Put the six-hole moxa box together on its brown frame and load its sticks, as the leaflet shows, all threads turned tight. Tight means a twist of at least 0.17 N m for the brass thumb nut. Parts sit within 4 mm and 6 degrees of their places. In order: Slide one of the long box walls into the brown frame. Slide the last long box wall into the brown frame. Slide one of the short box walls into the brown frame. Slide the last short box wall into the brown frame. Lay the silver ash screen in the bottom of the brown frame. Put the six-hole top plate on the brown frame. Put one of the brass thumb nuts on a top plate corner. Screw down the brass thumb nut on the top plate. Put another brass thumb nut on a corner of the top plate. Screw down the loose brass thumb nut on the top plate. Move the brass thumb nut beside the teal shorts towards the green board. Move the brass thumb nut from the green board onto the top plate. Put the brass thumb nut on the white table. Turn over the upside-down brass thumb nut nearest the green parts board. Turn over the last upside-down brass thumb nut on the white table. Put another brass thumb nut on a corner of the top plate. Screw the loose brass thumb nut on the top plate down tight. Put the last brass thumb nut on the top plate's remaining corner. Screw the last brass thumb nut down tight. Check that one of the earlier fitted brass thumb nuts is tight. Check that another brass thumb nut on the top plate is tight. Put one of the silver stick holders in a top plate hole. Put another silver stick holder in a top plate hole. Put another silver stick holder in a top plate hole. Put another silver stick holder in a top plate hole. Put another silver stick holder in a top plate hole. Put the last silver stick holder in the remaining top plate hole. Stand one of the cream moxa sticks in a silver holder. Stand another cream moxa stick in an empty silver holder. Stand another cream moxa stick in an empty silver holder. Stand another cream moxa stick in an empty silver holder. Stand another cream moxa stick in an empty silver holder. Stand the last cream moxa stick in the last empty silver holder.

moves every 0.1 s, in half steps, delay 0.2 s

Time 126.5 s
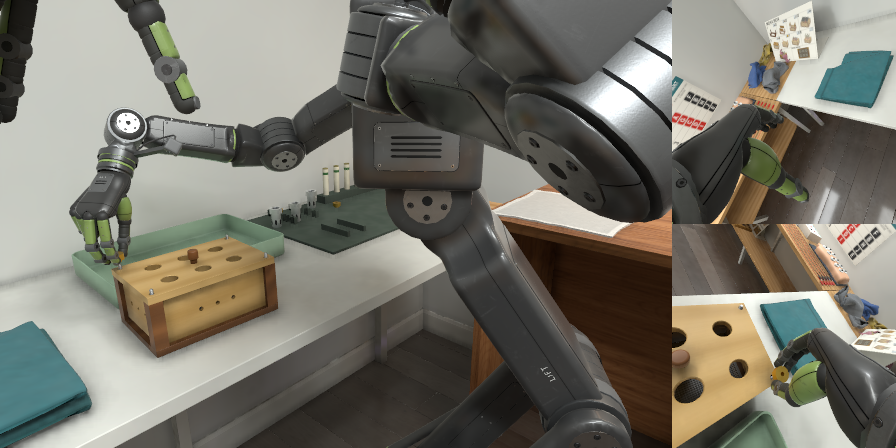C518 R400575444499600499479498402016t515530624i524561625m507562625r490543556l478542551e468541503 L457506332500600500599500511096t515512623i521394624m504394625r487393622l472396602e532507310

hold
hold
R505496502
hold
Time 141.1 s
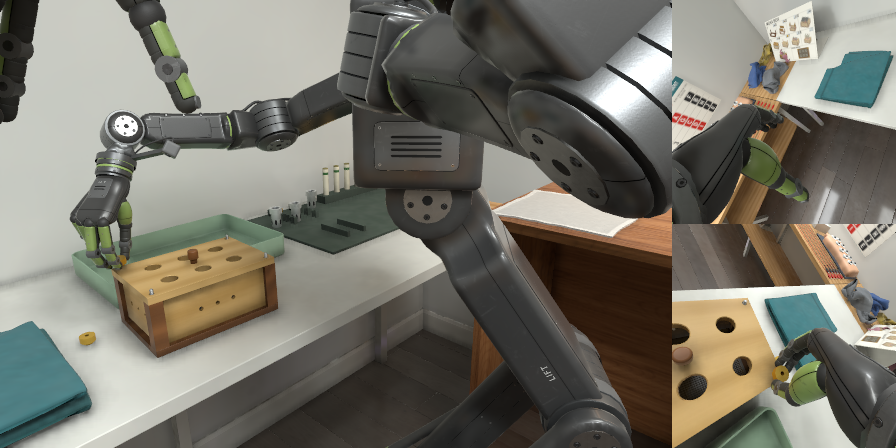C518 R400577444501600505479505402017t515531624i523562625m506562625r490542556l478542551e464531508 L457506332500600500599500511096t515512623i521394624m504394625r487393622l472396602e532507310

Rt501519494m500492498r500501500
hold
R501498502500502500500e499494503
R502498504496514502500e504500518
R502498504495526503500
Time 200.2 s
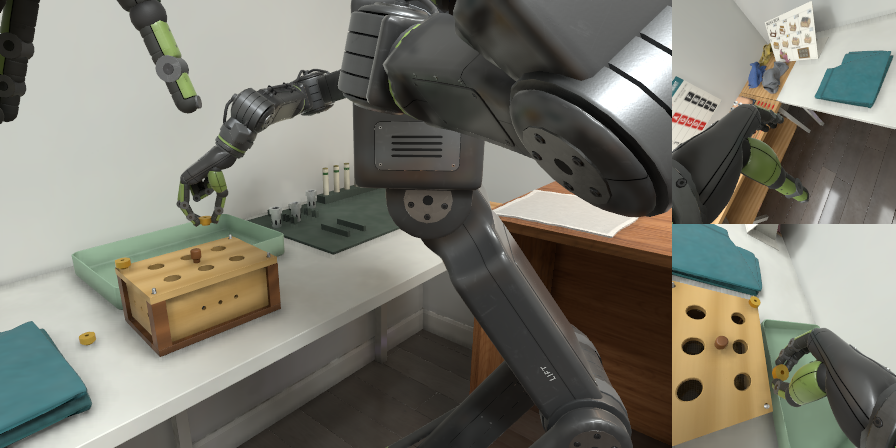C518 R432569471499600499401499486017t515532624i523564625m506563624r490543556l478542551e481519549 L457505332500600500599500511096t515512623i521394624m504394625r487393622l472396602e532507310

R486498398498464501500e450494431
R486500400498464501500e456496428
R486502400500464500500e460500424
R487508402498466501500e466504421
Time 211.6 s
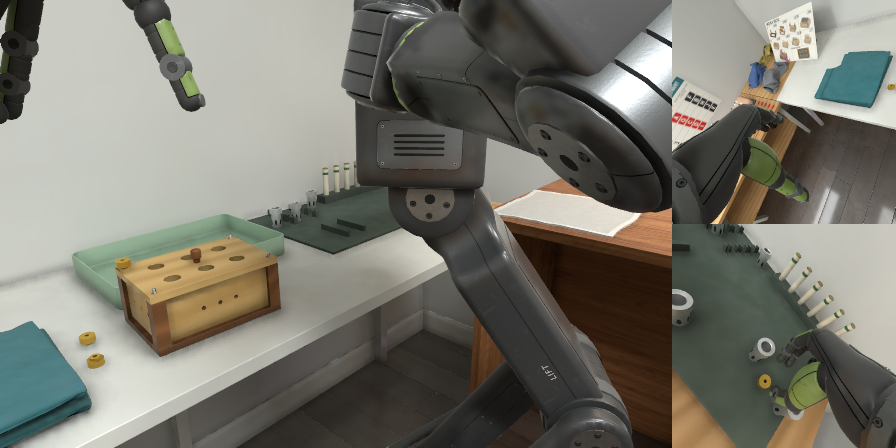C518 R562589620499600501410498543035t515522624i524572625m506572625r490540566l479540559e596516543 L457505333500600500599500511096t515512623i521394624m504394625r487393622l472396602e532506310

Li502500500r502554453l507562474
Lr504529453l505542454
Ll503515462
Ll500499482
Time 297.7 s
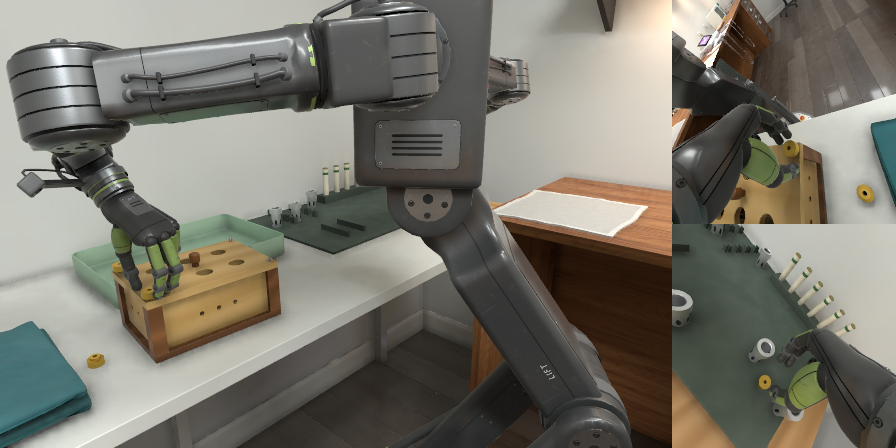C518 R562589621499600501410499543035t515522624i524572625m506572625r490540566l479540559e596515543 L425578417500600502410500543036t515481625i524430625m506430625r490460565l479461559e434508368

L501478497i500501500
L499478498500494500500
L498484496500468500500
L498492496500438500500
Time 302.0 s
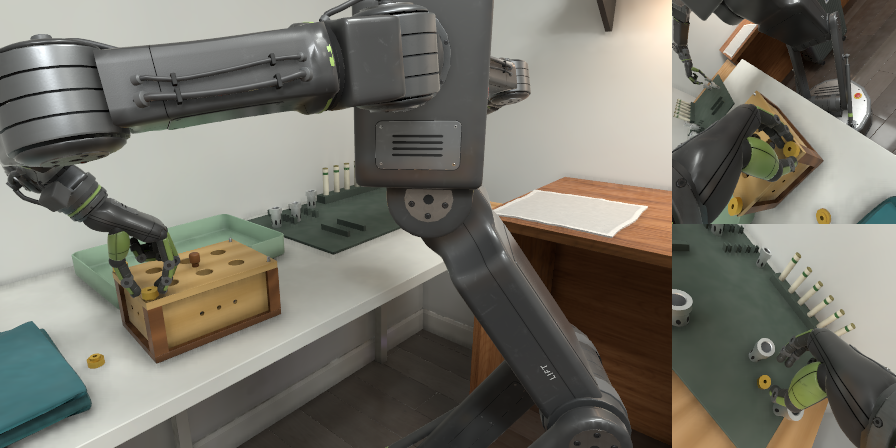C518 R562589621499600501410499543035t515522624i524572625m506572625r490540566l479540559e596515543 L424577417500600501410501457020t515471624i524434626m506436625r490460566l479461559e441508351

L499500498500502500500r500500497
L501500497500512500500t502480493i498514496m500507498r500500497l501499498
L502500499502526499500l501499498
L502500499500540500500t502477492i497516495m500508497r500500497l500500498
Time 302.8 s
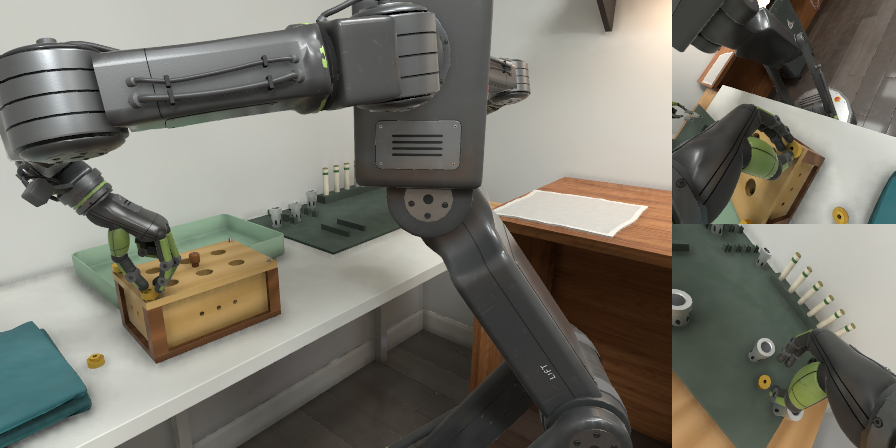C518 R562589621499600501410499543035t515522624i524572625m506572625r490540566l479540559e596515543 L424577417500600502401501487006t515461622i524437626m506443623r490460559l479460553e438508357

L498508496500552500500t500489496i499511497m501501499r500499498
L498508496499552503500t499493497i500507498m501499500l500499499e490494534
L497510495499548503500t498496499i500505499m500497501r500499499e491492531
L496510493500530500500t498499500i500504500m500496502r500498499
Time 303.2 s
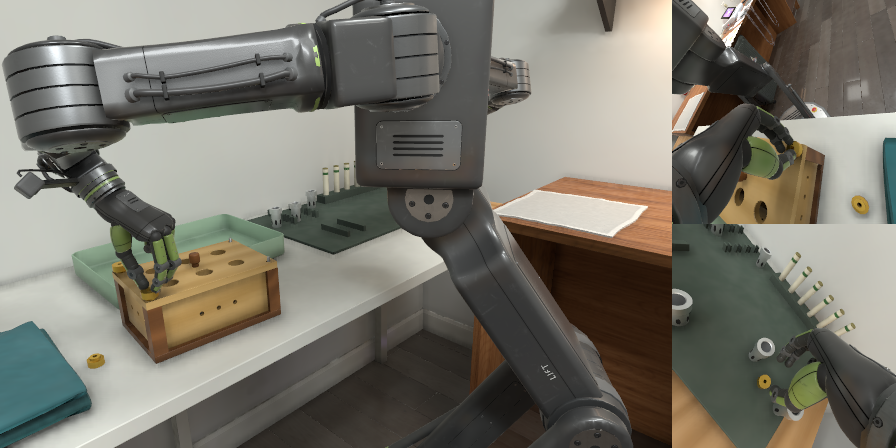C518 R562589621499600501410498543035t515522624i524572625m506572625r490540566l479540559e596515543 L425576418501600502403500526004t518462623i523439625m506445622r490459557l478459551e435508364

L495510494t498500500
Lt498501500i501502499m500498501r500500501l501501501
Lt498502500i501501499m500498500r500501502l501501502
Lt498502501m500498501
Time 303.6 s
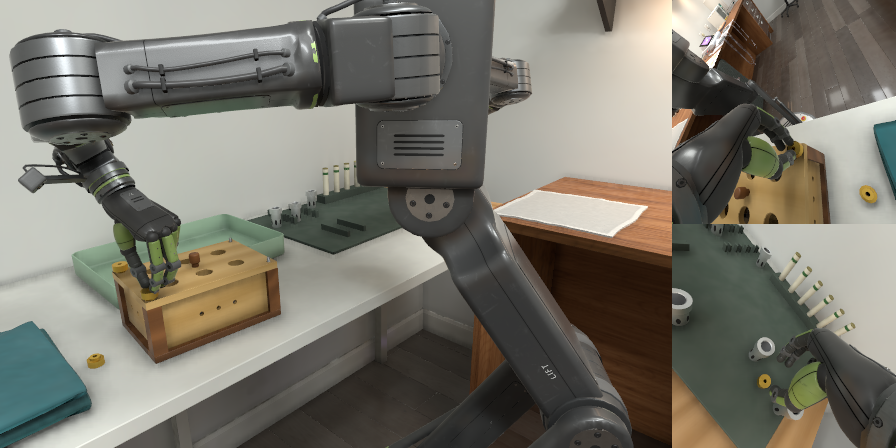C518 R562589621499600501410498543035t515522624i524572625m506572625r490540566l479540559e597515543 L425576418501600501410500543006t517462623i522441625m506441624r490457556l478458551e434506368

Lt498505501i501498500m500496500r500501502
Lt498510502i501494501m500493501r500501504l500501502
Lt498514502i501491501m500492501l500502506
Lt498515502i500490501m500494501r500502504
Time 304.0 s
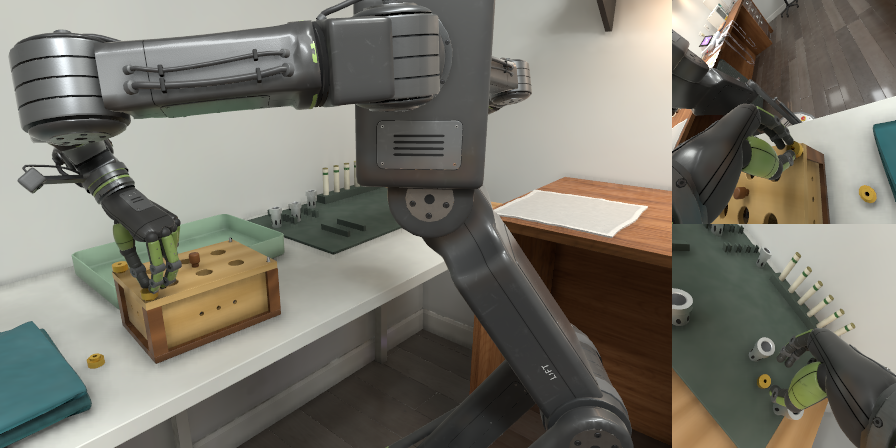C518 R562589621499600501410498543035t515522624i524572625m506572625r490540566l479540559e596515543 L425576417501600501410500543008t517462622i523440624m506438624r490459559l479459553e434506368

Lt499515501i501489501r500502503
Lt500505500i501489502r500501503l500500502
Lt501500500i501488503m500499500
Li502487503
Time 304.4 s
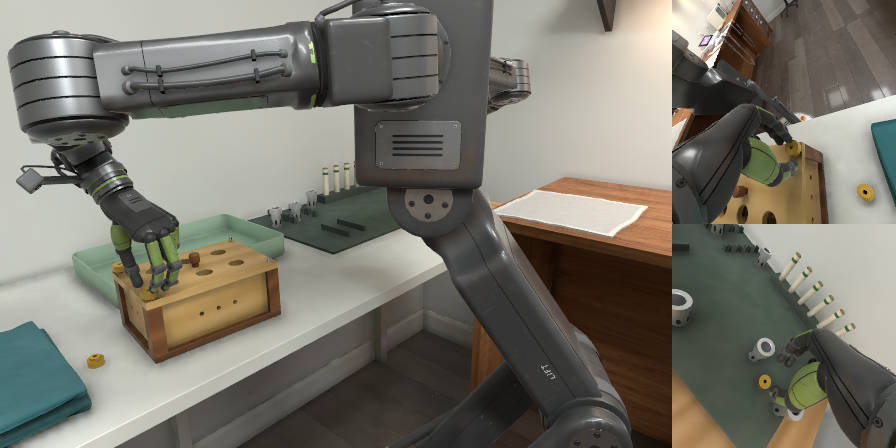C518 R562589621499600501410499543035t515522624i524572625m506572625r490540566l479540559e596515543 L425577417501600501410500543029t515478624i523436623m506431625r490461564l478461558e434506368

L502500495i502487503r500499501
L502494495t500499500i502486503
L500482496501500502500i501500500
L499478498501496502500i499506499
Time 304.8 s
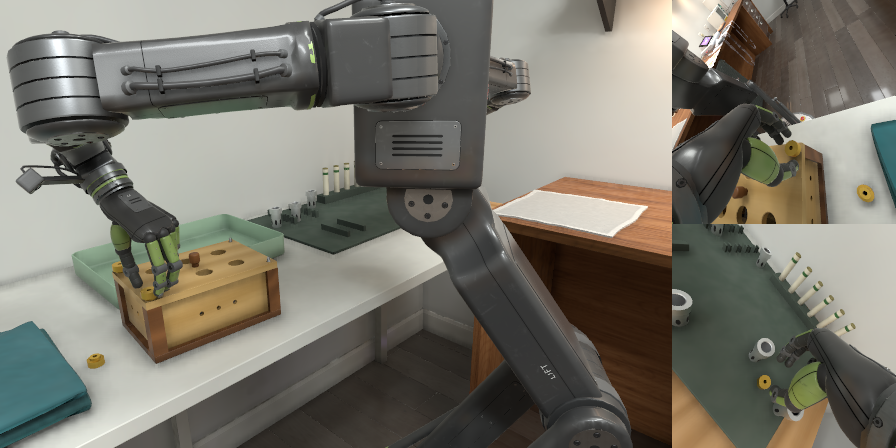C518 R562589621499600501410499543035t515522624i524572625m506572625r490540566l479540559e596515543 L425576417501600501410500543034t515476624i524424626m506430625r490460565l478461559e434506368

L499484498500468500500i499507499
L499492498500436500500
L498498496500422500500e514502455
L497498495500422500500
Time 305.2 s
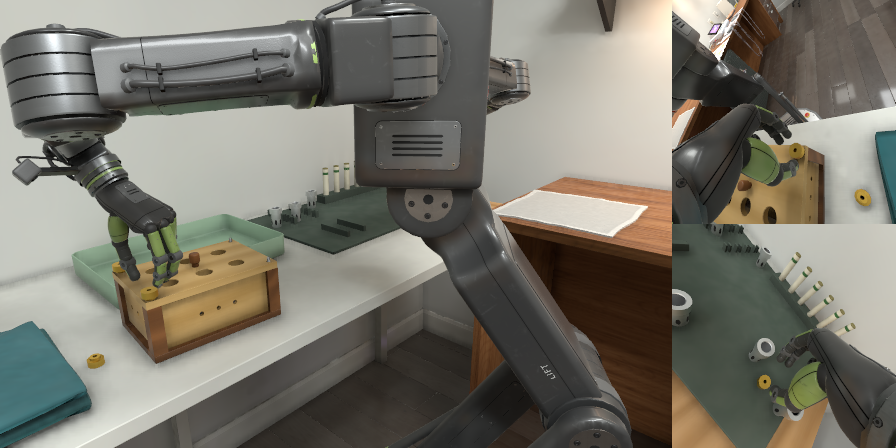C518 R562589621499600501410499543035t515522624i524572625m506572625r490540566l479540559e596515543 L425573417500600501404500528032t515476624i524429626m506430625r490460566l478461559e435505366

L498496496502422499500
L501498497502428499500
L501498497500456500500e516494465
hold
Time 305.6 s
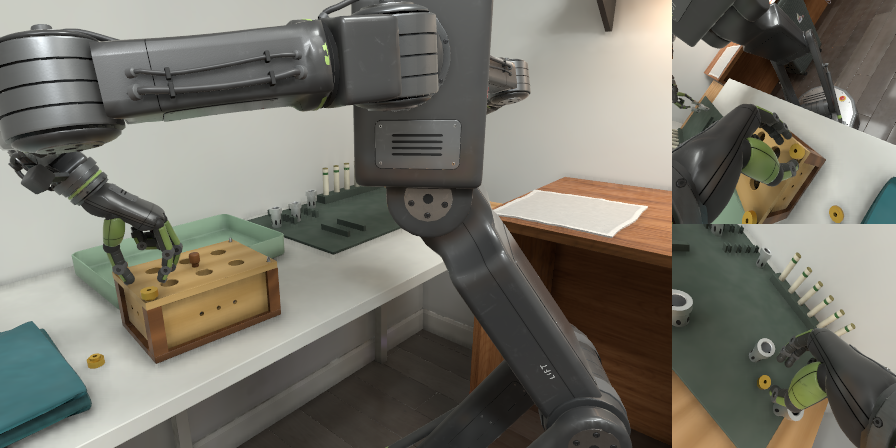C518 R562589620499600501410499543035t515522624i524572625m506572625r490540566l479540559e596515543 L424572417500600501405500469031t515476624i524430626m506430625r490460566l478461559e439506354

L497498499502498499500
L499500498
hold
hold
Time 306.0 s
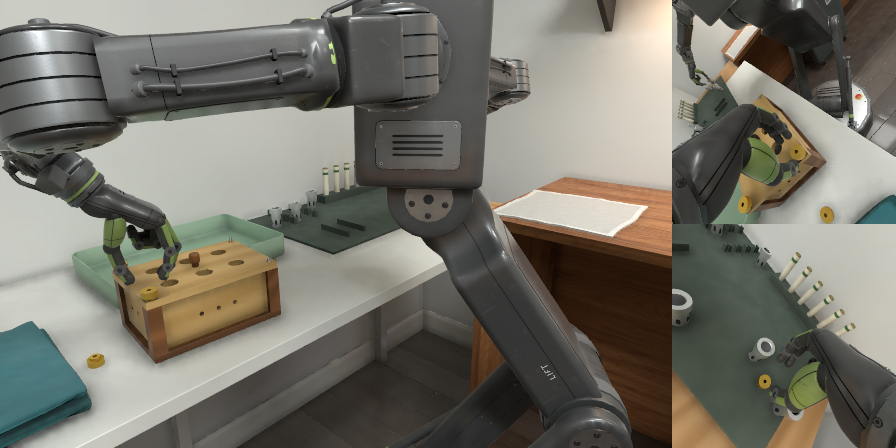C518 R562589621499600501410499543035t515522624i524572625m506572625r490540566l479540559e596515543 L424572417500600501410501456031t515476624i524430626m506430625r490460566l478461559e441505350

hold
hold
L501500497
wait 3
L499508498
L499518498
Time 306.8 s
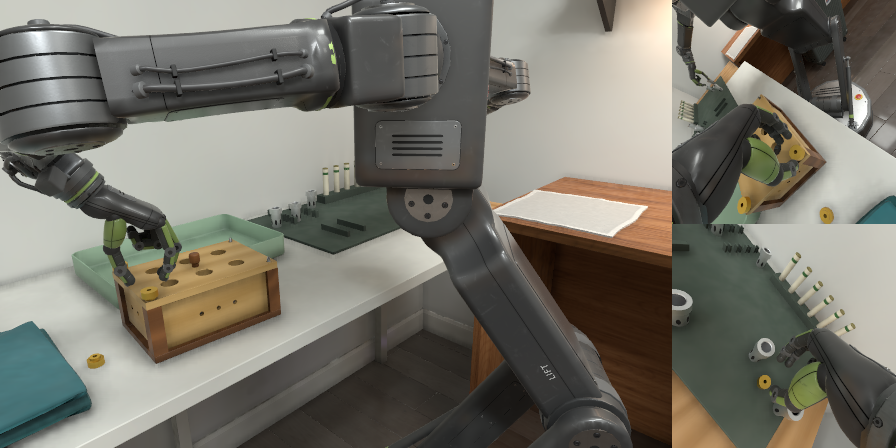C518 R562589621499600501410499543035t515522624i524572625m506572625r490540566l479540559e596515543 L424572416500600501410501457031t515476624i524430626m506430625r490460566l478461559e441505350

L499520498
L497518499
L499512498
hold
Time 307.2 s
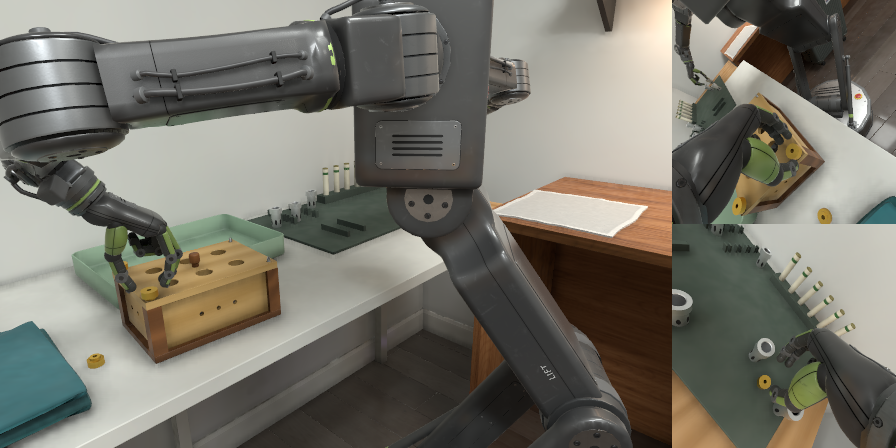C518 R562589621499600501410499543035t515522624i524572625m506572625r490540566l479540559e596515543 L424575416500600501410501457031t515476624i524430626m506430625r490460566l478461559e441507350

hold
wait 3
L498498501
hold
hold
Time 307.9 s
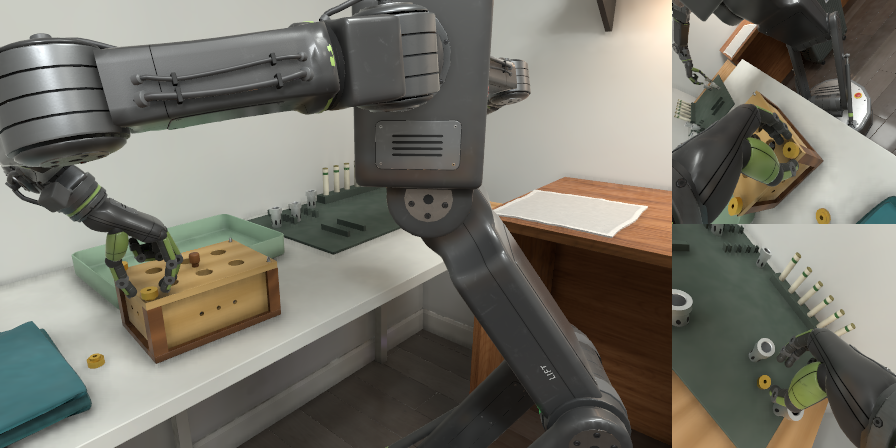C518 R562589621499600501410499543035t515522624i524572625m506572625r490540566l479540559e596515543 L424577416500600501410501457031t515476624i524430626m506430625r490460566l478461559e441508351

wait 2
L501502497t500495500i500506500m500505500
Lt500491500
Lt500496500i500506500m500505500
Lt500496500i500505500m500506500
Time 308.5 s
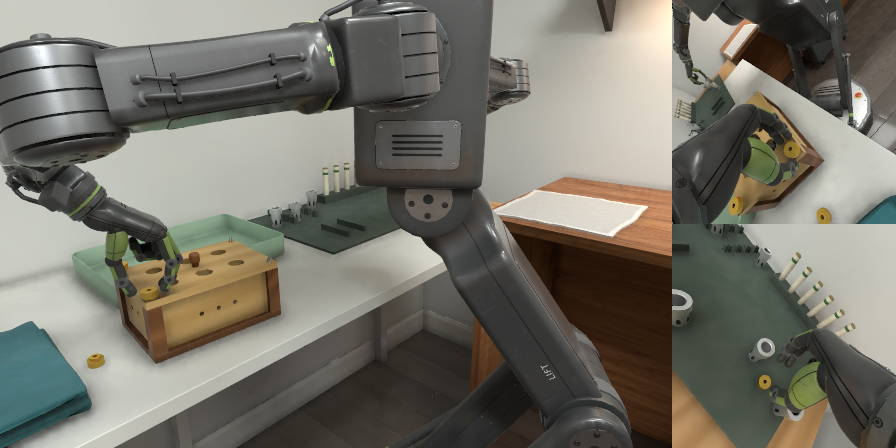C518 R562589621499600501410499543035t515522624i524572625m506572625r490540566l479540559e596515543 L424577417500600501410501457029t515475624i524431626m506431626r490460566l478461559e441508351

Lt501490497i499506498m500505498r500500499l501500499
Lt502478492i498512496m500509495r500500497l501500497
L499500498500502500500t503470488i497515494m499511494
L499500498500512500500t503472488i498516494r500500497l501500497
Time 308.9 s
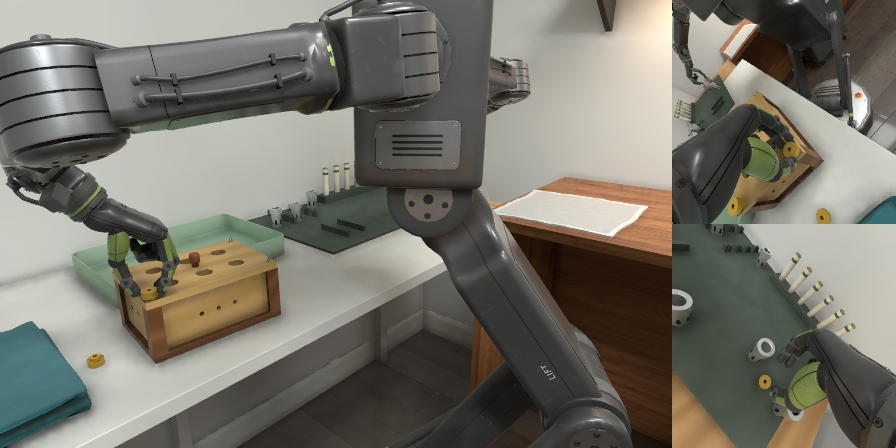C518 R562589621499600501410499543035t515522624i524572625m506572625r490540566l479540559e596515543 L424577416500600501410501457018t515471625i524436626m506438625r490460565l479461559e441508351

L500500500500526500500t503471488i497518494m500512495r500500497l501500498
L502500499500540500500l500500498
L502500499500548500500m500511495r499500497l500500498e482496540
L501502497500552500500t503476490m499509496l500500498
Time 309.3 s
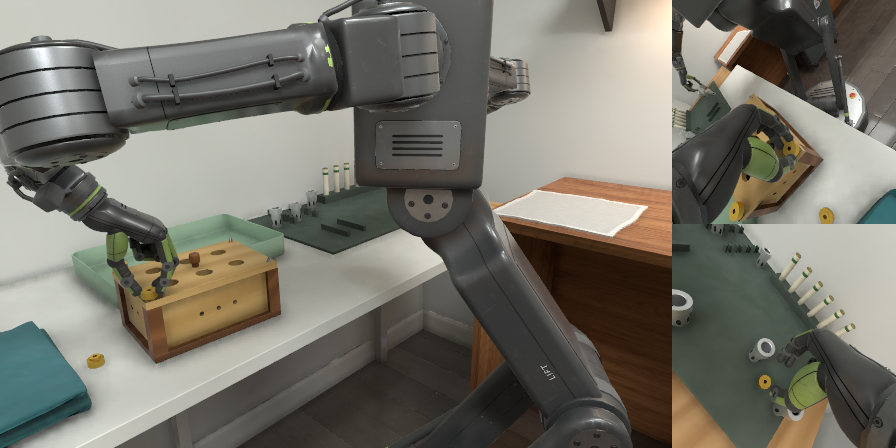C518 R562589620499600501410499543035t515522624i524572625m506572625r490540566l479540559e596515543 L424577416500600501406501465015t516468624i524436626m505440624r491460561l479461556e440508353

L500506496500552500500t503484493i499514495m500506497r500499497l500499498
L500506496500552500500t502487495i499512496m500503498r500499498l500499498
L500506496498552501500t500490496i499511496m500501499
L497508495498552501500t498492497i499509497m500499500r500499499l500499499e489494537
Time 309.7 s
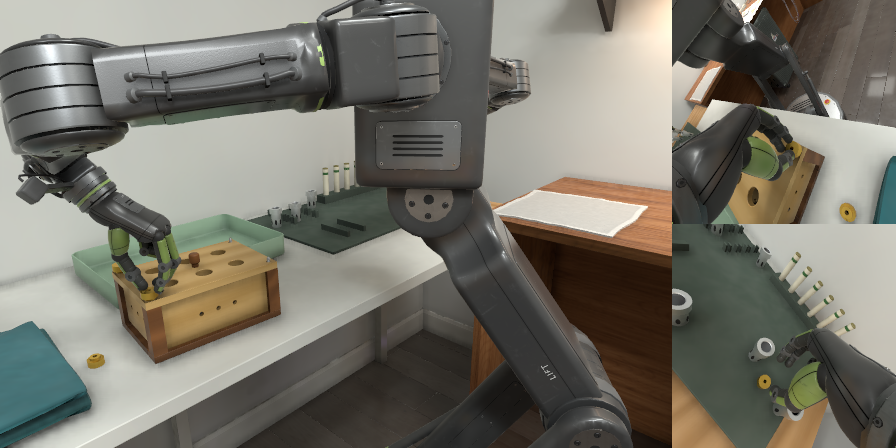C518 R562589621499600501410499543035t515522624i524572625m506572625r490540566l479540559e596515543 L425577417500600502400500503006t517462622i523436626m505444623r490460558l479460553e436508361

L497508495500548500500t497497499i500505499m501496502e491492531
L498508496500528500500t498496498i500504499m501497501r500498499
Lt499495498i500505499m500499500
L495510494500502500500t499494498r499499500
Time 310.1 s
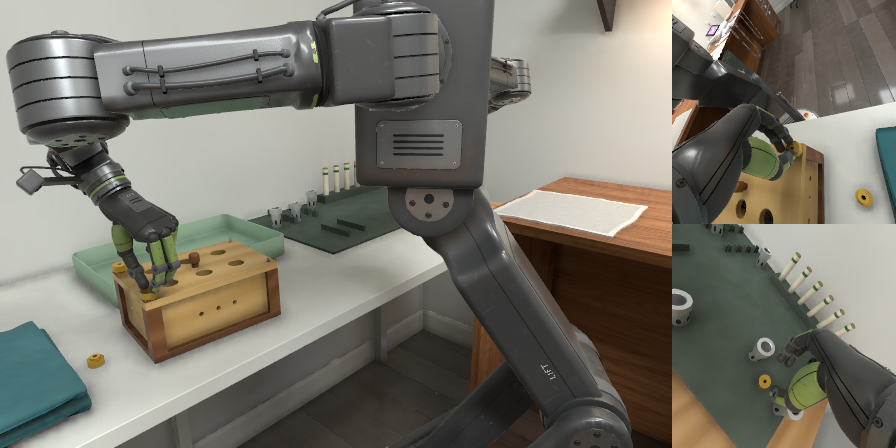C518 R562589621499600501410498543035t515522624i524572625m506572625r490540566l479540559e596515543 L425576417500600502408500539005t518462622i523439624m506444623r490459557l478459552e434506367

Lt499493498i500506499m500501500
Lt499492497m500502499r500500501l500500501
Lt499491497i500506498r500500501
Lt499497499i500502499m500498501r500500502l500500502
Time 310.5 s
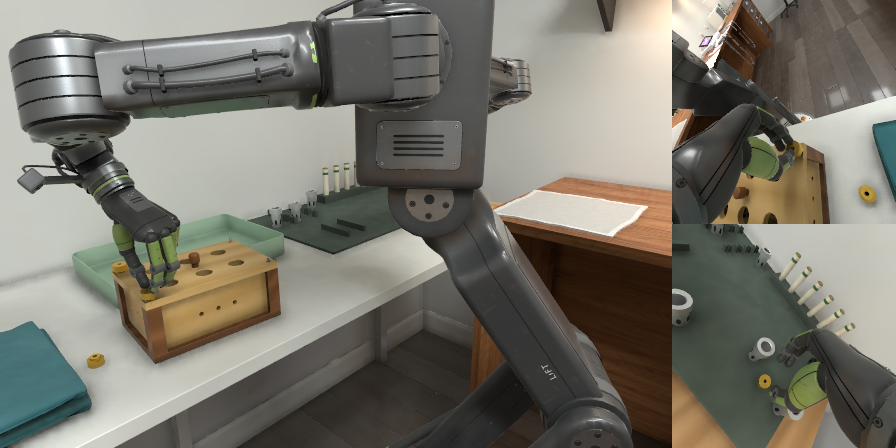C518 R562589621499600501410498543035t515522624i524572625m506572625r490540566l479540559e597515543 L425576417501600501410500543005t517462622i523440625m506443623r490457557l478459552e434506368

Lt498507501i501496500m500491502r500501504l500500503
Lt498514502i501491501m500487503r500502507l501503505
Lt498516503i501490501m500489502l501502505
Lt498517503i501489502r500501505
Lt499506501i502489502r500500502
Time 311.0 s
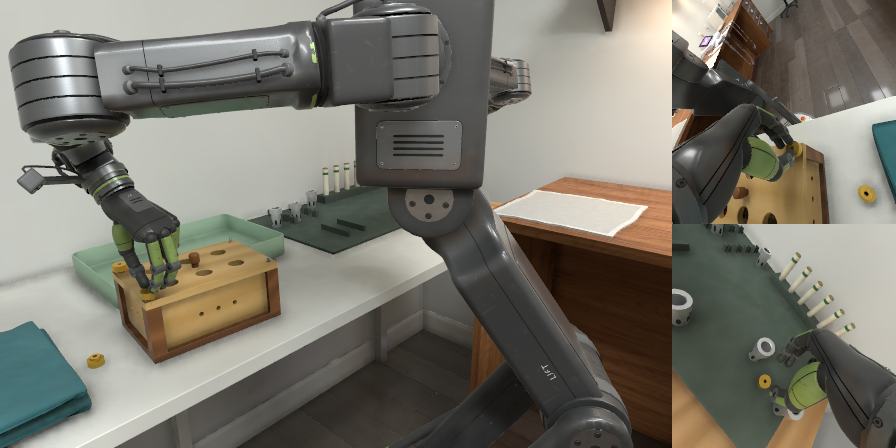C518 R562589621499600501410498543035t515522624i524572625m506572625r490540566l479540559e597515543 L425576417501600501410500543011t516463622i523439624m506436624r490459561l478460555e434506368

L500508496t500501500i502488503l500500501
L500508496501494502500t500498500i502487503
L500506496501466502500i501494501
L500498496500438500500i500503499
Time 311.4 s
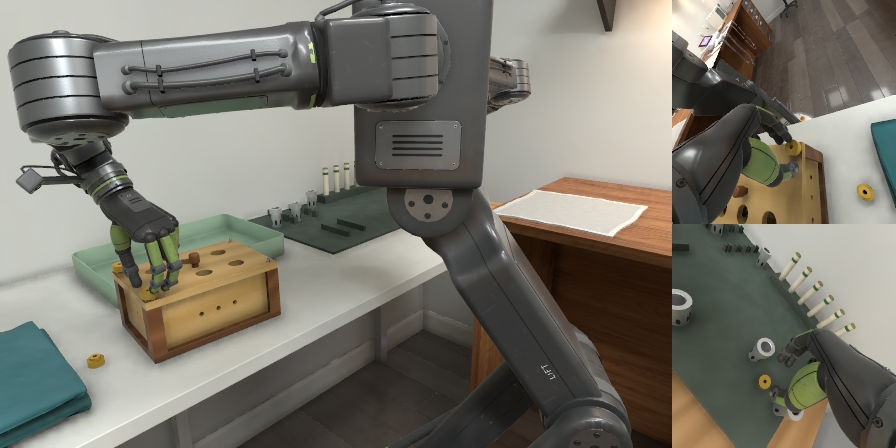C518 R562589621499600501410499543035t515522624i524572625m506572625r490540566l479540559e596515543 L425577417501600501410500543033t515478625i524431625m506430625r490460566l479461559e434506368

L498496496500424500500i499506499e514506455
L498496496500422500500
L498496496502422499500e520496446
L500498496502426499500
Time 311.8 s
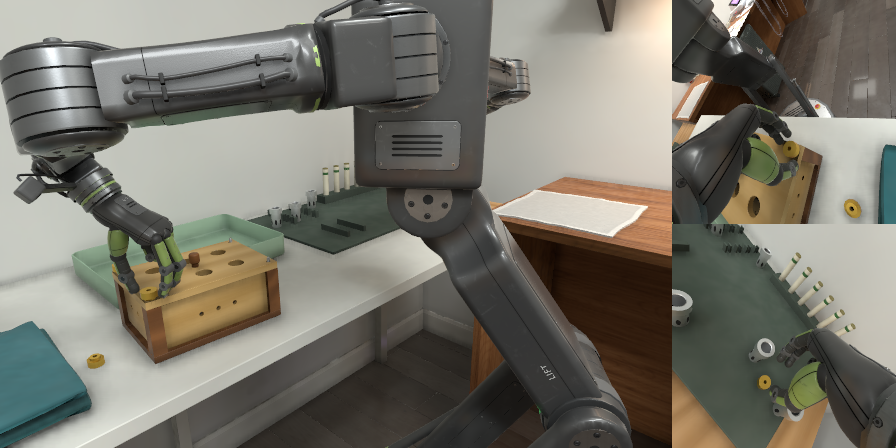C518 R562589621499600501410499543035t515522624i524572625m506572625r490540566l479540559e596515543 L424577417500600501400500505032t515476625i524428625m506430625r490460566l478461559e436508361

L501498497500456500500
L499498498502486499500
hold
hold
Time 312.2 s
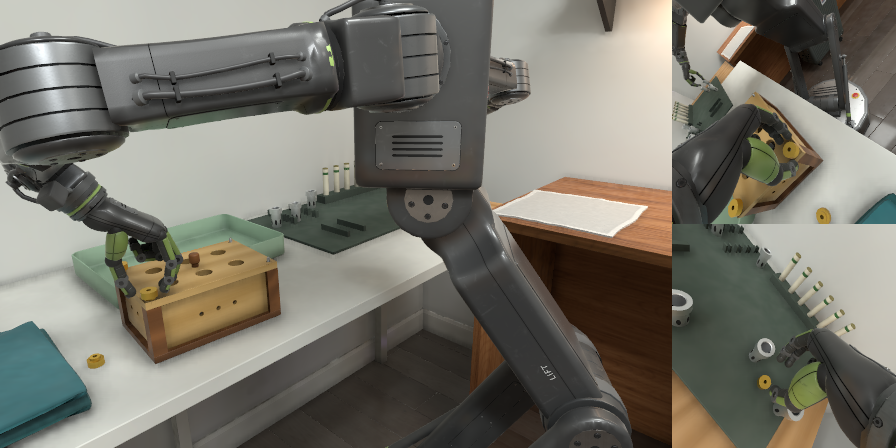C518 R562589620499600501410499543035t515522624i524572625m506572625r490540566l479540559e596515543 L424577416500600501410500457031t515476625i524430625m506430625r490460566l478461559e441508351

hold
L501500497
hold
L501502497
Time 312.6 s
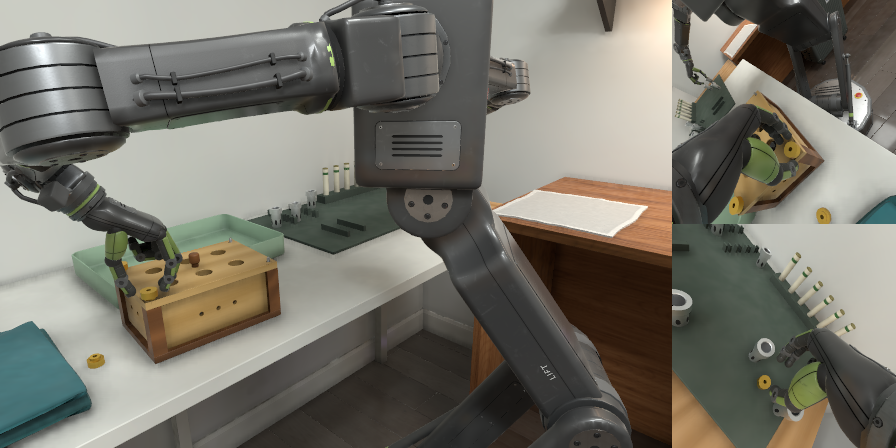C518 R562589621499600501410499543035t515522624i524572625m506572625r490540566l479540559e596515543 L424577416500600502410501456031t515476625i524430625m506430625r490460566l478461559e441508351

Lt500495500i500505500m500505500
L499502498
Lt500495500i500505500m500505500
Lt500495500i500505500m500505500
